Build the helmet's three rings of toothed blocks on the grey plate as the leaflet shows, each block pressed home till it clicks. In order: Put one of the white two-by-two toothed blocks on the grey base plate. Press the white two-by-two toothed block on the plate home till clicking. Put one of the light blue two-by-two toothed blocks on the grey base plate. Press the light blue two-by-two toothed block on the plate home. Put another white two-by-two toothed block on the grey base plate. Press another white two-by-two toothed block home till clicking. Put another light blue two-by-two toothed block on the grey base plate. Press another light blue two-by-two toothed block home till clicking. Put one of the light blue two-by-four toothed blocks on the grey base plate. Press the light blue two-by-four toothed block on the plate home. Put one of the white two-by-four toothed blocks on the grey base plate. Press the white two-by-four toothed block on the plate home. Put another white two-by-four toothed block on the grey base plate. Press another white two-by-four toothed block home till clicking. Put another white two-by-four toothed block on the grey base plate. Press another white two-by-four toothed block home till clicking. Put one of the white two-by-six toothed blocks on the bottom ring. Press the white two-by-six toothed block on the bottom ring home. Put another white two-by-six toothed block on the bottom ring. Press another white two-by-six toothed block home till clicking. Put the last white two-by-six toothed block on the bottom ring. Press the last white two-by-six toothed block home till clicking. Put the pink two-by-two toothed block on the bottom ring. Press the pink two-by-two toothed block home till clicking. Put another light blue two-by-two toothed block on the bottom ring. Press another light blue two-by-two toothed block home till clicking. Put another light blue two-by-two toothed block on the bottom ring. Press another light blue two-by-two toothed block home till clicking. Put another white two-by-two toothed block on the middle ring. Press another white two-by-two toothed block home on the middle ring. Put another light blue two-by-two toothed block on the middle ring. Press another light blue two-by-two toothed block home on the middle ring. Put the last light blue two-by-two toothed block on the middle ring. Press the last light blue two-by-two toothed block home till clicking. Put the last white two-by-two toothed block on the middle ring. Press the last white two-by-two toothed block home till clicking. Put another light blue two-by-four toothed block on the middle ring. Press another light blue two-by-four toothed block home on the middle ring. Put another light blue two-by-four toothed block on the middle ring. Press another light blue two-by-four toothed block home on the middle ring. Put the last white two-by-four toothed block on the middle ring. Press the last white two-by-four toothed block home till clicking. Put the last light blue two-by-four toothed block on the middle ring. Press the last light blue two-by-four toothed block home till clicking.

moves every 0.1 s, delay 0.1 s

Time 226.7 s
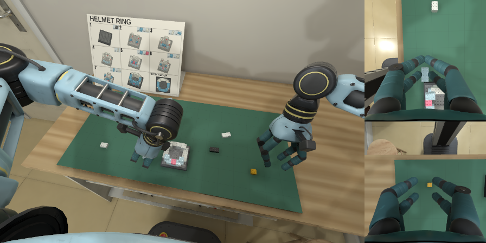C553 R562607296492593463402500519027t519478631i519521631m481522631r481478631e617552259 L469620309460591512529500596000t519505631i519492631m481485631r481514631e418549311 E510553

L516493510501544501500
L517494509501544501500
L517494509502544501500
L517494508502544501500i500503499
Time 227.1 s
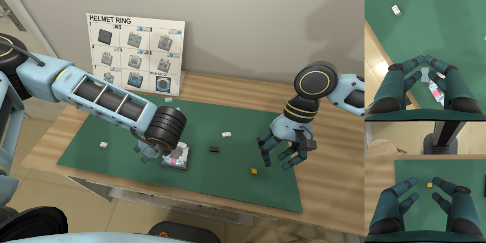C553 R562607296492593463402500519027t519478631i519521631m481522631r481478631e617552259 L475617313470590531573500569000t519505631i519492631m481485631r481514631e420545312 E510553

L517495508502544501500
L517496508502544500500e488489494
L517497507502543500500e485489493
L515498506502539500500
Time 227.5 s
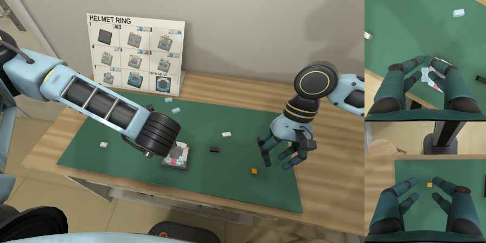C553 R562607296492593463402499519027t519478631i519521631m481522631r481478631e617552259 L481616316489589544597500524000t519505631i519492631m481486631r481514631e419542311 E510553

L513500504501534500500
L509503503501525499500
L506506502501518499500
L503506501
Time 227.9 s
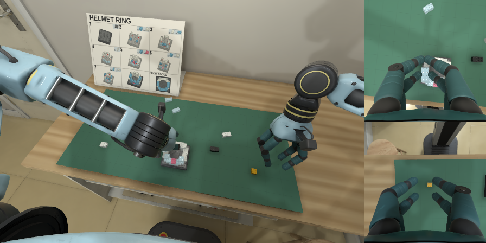C553 R562606296492593463402500519027t519478631i519521631m481522631r481478631e617552259 L486616318506588546599500487000t519505631i519492631m481486631r481514631e414540309 E510553

L501505500
L500503499
hold
hold
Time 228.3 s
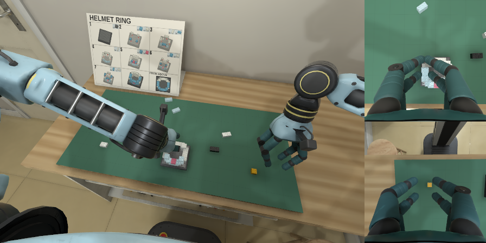C553 R562606296492593463402500519027t519478631i519521631m481522631r481478631e617552259 L487618318509588546598500481000t519505631i519492631m481486631r481514631e413541308 E510553

hold
L499501499499500499500
L499503500499501497500
L498505500498501497500
L499504500
L499503499
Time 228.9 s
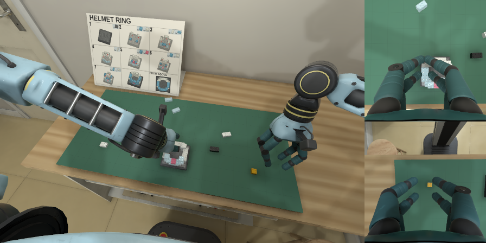C553 R562606296492593463402500519027t519478631i519521631m481522631r481478631e617552259 L487619318511589545598497480000t519505631i519492631m481486631r481514631e411541308 E510553

L500502498499500500500
L500502498497500500500
L500502500493500501500
L500503501492500501500
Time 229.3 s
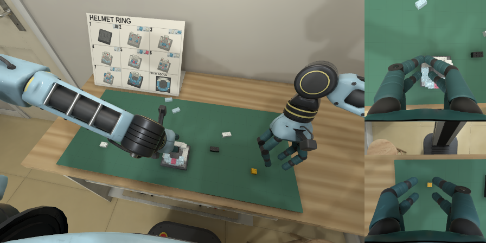C553 R562606296492593463402500519027t519478631i519521631m481522631r481478631e617552259 L487620318512589543598497480000t519505631i519492631m481486631r481514631e411542308 E510553

L500504501493500501500
L500504501
L499504500498500500500
hold
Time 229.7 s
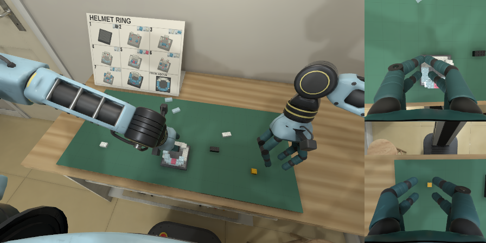C553 R562606296492593463402500519027t519478631i519521631m481522631r481478631e617552259 L487621318511593536598496480000t519505631i519492631m481485631r481514631e410542307 E510553

L499502499
hold
hold
hold
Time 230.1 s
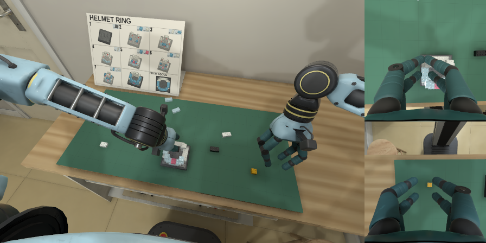C553 R562606296492593463402500519027t519478631i519521631m481522631r481478631e617552259 L487622318511593535598496480000t519505631i519492631m481486631r481514631e410543308 E510553

hold
hold
L500500499
hold
hold
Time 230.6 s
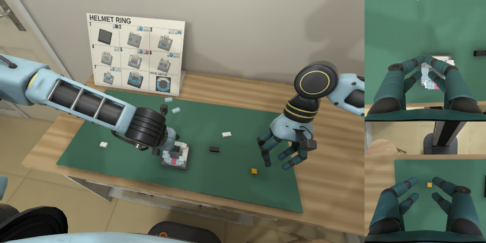C553 R562606296492593463402500519027t519478631i519521631m481522631r481478631e617552259 L487622318511593535598496480000t519505631i519492631m481486631r481514631e410543308 E510553

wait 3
Lt500500499i500501499m500503499r500497499
Lt500507500i500495500m500499500r500501500
Lt500515500i500488500m500494500r500506500
Lt500516500i500486500m500493500r500508500
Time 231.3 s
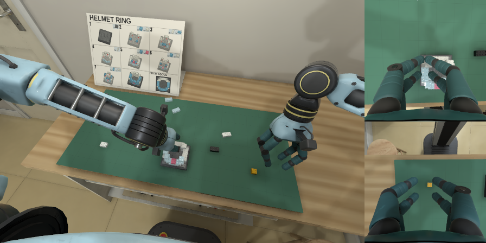C553 R562606296492593463402500519027t519478631i519521631m481522631r481478631e617552259 L487622318511593535598496480003t519509631i519490631m481485631r481515631e410543308 E510553

Lt500511500
Li500495500
hold
hold
L499499499t500499500
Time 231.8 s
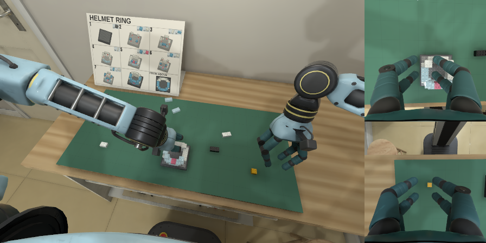C553 R562606296492593463402500519027t519478631i519521631m481522631r481478631e617552259 L487622318511593535598496480028t519522631i519478631m481478631r481522631e411543308 E510553

L499496499
L499492499
L497489500500500501500
L493489500e494491495
L486492501501500503500
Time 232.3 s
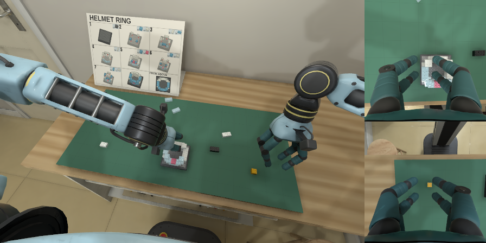C553 R562606296492593463402500519027t519478631i519521631m481522631r481478631e617552259 L487620318511593535598496480027t519521631i519478631m481478631r481522631e410542307 E510553

L484496502501500503500
L486500501501499503500
L491504501
L496507500
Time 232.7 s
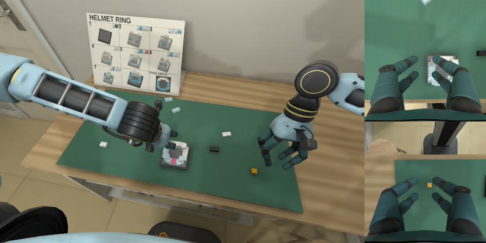C553 R563606296492593463402500519027t519478631i519521631m481522631r481478631e618552259 L482618319508593536598499480027t519521631i519478631m481478631r481522631e407539305 E510553

L499510500
L501514500
L501515500
L500515500r500502502
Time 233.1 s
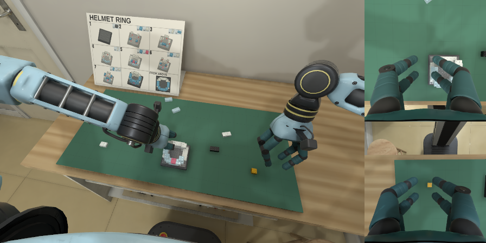C553 R562606297492593464402499519027t519478631i519521631m481522631r481478631e617552260 L482620320508593537598499481027t519521631i519478631m481478631r481520629e407541305 E510553

hold
Lr500506505
Lr500507506
Lr500509506
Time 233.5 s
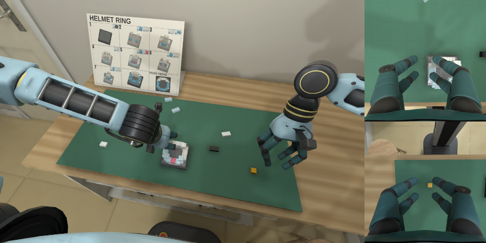C553 R562606297492593464402499519027t519478631i519521631m481522631r481478631e617552260 L482621320509593536598498481027t519521631i519478631m481478631r481517627e406542306 E510553

L496510500r500510507
L496503500r500511507
L496494502501501502500r500512507
L498485513502507502500r500513507
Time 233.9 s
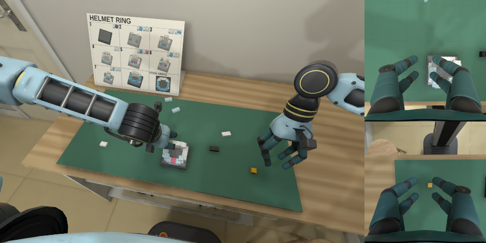C553 R562606297492593464402499519027t519478631i519521631m481522631r481478631e617552260 L482620320509593535598498481027t519521631i519478631m481478631r481518630e406541306 E510553

L502478527502515502500
L506478544502525501500e493488493
L507485556501532500500r500497497e495492495
L506494565501536500500r500493496
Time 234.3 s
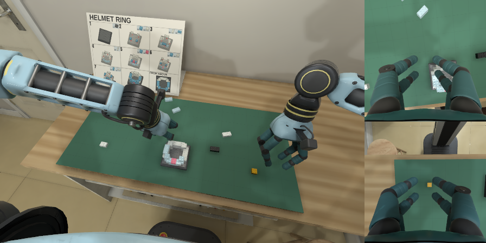C553 R562606297492593463402500519027t519478631i519521631m481522631r481478631e617552259 L483615329513593534593500463027t519521631i519478631m481478631r481529635e404539303 E510553

L506501569501538499500
L506505570501538499500
L506508570501538499500
L506511569501538499500
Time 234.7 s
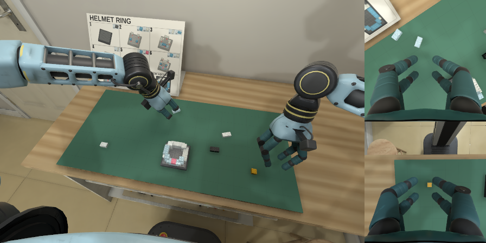C553 R563606296493593464402500519027t519478631i519521631m481522631r481478631e618552259 L486615352526593524569500427027t519521631i519478631m481478631r481522632e406540304 E510553

L505514567501538499500
L505518560502535499500
L504520550502529498500
L503521534502520498500
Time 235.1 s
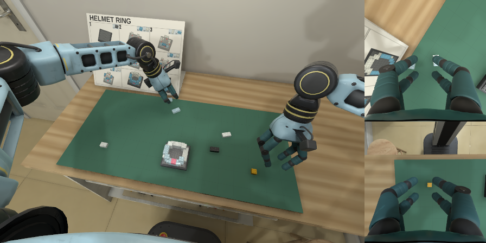C553 R562607296493593464402500519027t519478631i519521631m481522631r481478631e618552259 L488620374534593511532499405027t519521631i519478631m481478631r481522631e418549311 E510553

L501519520501512499500
L501515508
L500510502501502500500
hold
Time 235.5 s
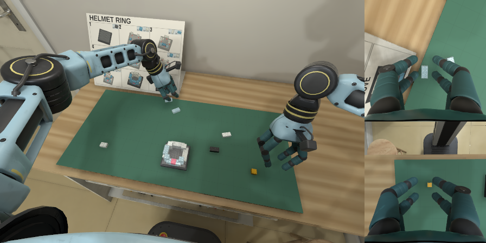C553 R562606296493593464402500519027t519478631i519521631m481522631r481478631e617552259 L489626381537593506518499402027t519521631i519478631m481478631r481522631e429557314 E510553

hold
hold
L499506499t500496500i500504500m500504500r500494499
L499512499500501500500
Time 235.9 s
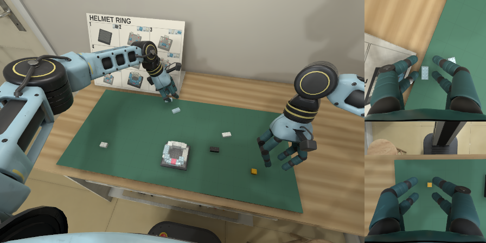C553 R562607296492593463402500519027t519478631i519521631m481522631r481478631e617552259 L489627381537593506518500402027t519521631i519478631m481478631r481522631e429557314 E510553

L499513499t500496500i500504500m500504500
L499508499t500496500i500504500m500504500r500495500
L499503499t500496500i500504500m500504500
Lt500496500i500504500m500504500r500496500
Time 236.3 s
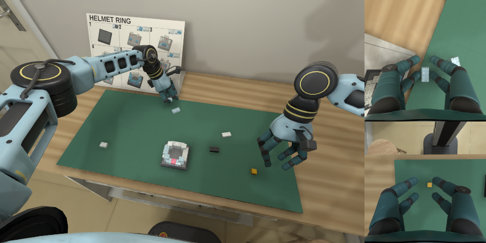C553 R562607296492593463402500519027t519478631i519521631m481522631r481478631e617552259 L489631381537593506517500401017t519516631i519483631m481483631r481515631e430559314 E510553

Lt500496500i500504500m500504500r500496500
Lt500496500i500504500m500499500r500501500
Lt500496500i500504500r500501500
Lt500496500i500504500
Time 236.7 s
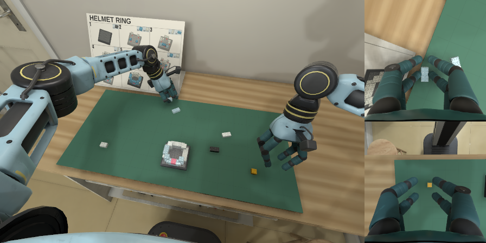C553 R562607296492593463402500519027t519478631i519521631m481522631r481478631e617552259 L489631381537593506517500401007t519511631i519487631m481484631r481514631e430560314 E510553

Lt500496500i500504500
Lt500496500i500504500
Lt500496500i500504500
Li500504500
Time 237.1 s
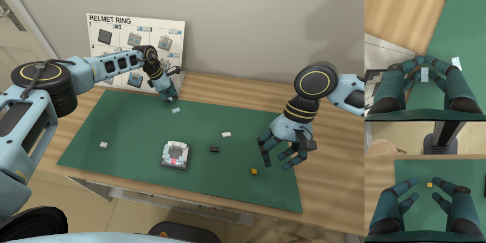C553 R562607296492593463402500519027t519478631i519521631m481522631r481478631e617552259 L489631381537593506517500401000t519506631i519492631m481483631r481514631e430560314 E510553

Lt500498499i500503499m500504499r500496499
Lt500497498i500505497m500506498r500494498
L500499499
L500496499i500505498
L500491498t500497499
L500484495m500505499
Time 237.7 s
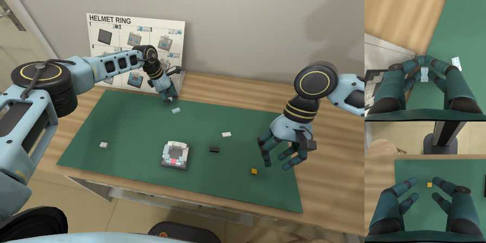C553 R562607296492593463402500519027t519478631i519521631m481522631r481478631e617552259 L489631381537593506517500401000t519505631i519492631m481484631r481513631e430560314 E510553

L500478489500501500500
L501474473500503499500
L503472456500506498500e463477491
L505474439500508497500
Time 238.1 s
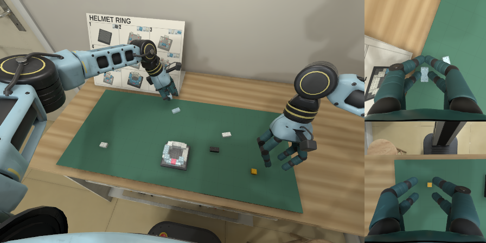C553 R562607296492593463402499519027t519478631i519521631m481522631r481478631e617552259 L489624376537593506515500401000t519505631i519493631m481485631r481513631e426556313 E510553

L506476427500510497500
L508480420499511497500i500504498
L508483418499512497500
L508486417498512497500e471492482
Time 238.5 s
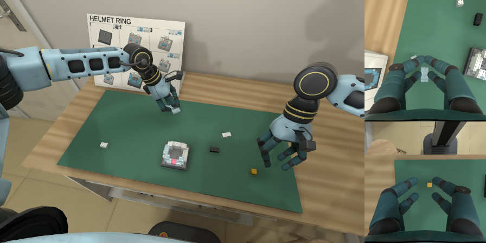C553 R562607296492593463402499519027t519478631i519521631m481522631r481478631e618552259 L491616353541591503504501400000t519505631i519492631m481485631r481513631e410549308 E510553

L508489417498512497500t500498499e475493483
L508493417498512497500e480494485
L508497418498512497500e485498488
L507503426498511497500e488502491
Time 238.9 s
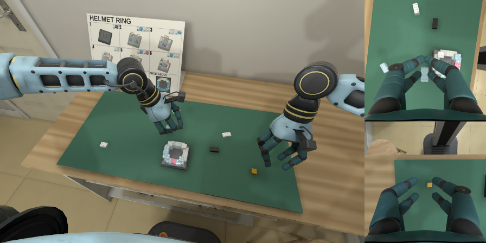C553 R563606296492593463402500519027t519478631i519521631m481522631r481478631e618552259 L494612326544590497491501400000t519505631i519492631m481485631r481513631e401545302 E510553

L506507437498509497500e493504495
L504513456498507498500
L502515472
L501513487
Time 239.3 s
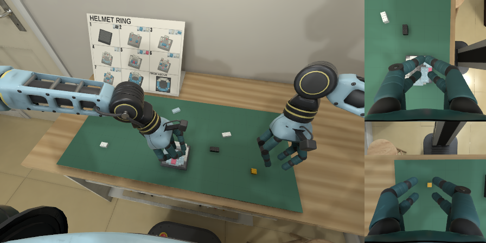C553 R563607297492593463402500519027t519478631i519521631m481522631r481478631e618552260 L496615306546589492482500402000t519505631i519493631m481485631r481513631e398546300 E510553

L500509494
hold
hold
hold
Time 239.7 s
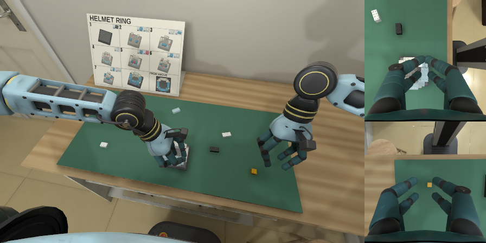C553 R562607296492593463402500519027t519478631i519521631m481522631r481478631e618552259 L496618304546588490480499402000t519505631i519493631m481485631r481513631e398548300 E510553

Lt500498499
L500500499
L500501499502499499500
L500502498
L500503498
L500503499501499500500i500503499
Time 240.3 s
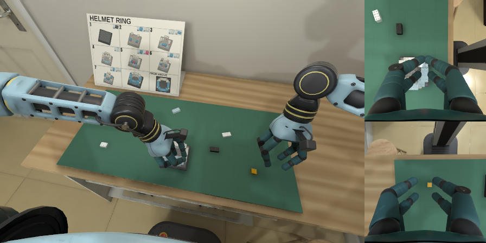C553 R563607296492593463402500519027t519478631i519521631m481522631r481478631e617552259 L496619304546588492481501402000t519506631i519493631m481485631r481513631e398548300 E510553

L500503499
L499502499
L498502499501500502500i500503498
L499501499501500504500
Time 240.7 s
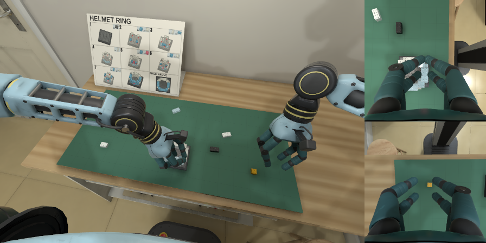C553 R562607296492593463402500519027t519478631i519521631m481522631r481478631e617552259 L496620304546588493482501402000t519505631i519492631m481485631r481513631e398548300 E510553

L501502499501500508500
L502503499501500508500
L502504499501500507500
L501504499
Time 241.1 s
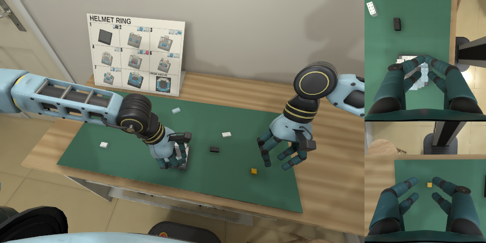C553 R562607297492593463402500519027t519478631i519521631m481522631r481478631e617552259 L496621304539592494482501402000t519505631i519492630m481485631r481513631e401547302 E510553

L500504499501500502500
L500503499
hold
hold
